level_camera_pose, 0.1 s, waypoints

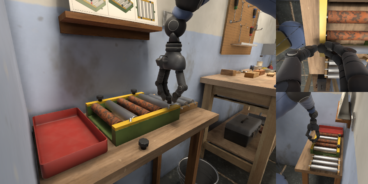R 135 176 565, 1 100 0, -58 0 82, 18, tips 0 -24 176, 15 17 177, -15 18 178. Base. Camera 298, 1 27 96, 100 -2 0
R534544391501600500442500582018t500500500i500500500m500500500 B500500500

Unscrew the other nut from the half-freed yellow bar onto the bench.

R536543388500600500472500596005t500528487i500482492m500479491
